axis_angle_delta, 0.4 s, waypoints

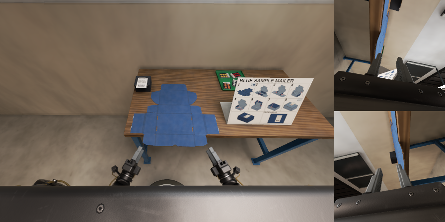R 337 -233 44, 93 37 1, 1 0 -100, 36. L 341 142 44, 92 -39 0, 0 0 100, 36. Base. Head 0 54. Camera 122 0 711, 59 0 -81, 0 -100 0

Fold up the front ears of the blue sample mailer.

right position: 0.4 0.2 -1.2; rotation: 0.01 0.13 -0.99 0.5; gripper: 3.3
left position: 0.5 -0.2 -1.1; rotation: 0.05 0.92 -0.38 0.1; gripper: 3.3
base: 0.0 0.0 0.0
head: -0.1 0.0
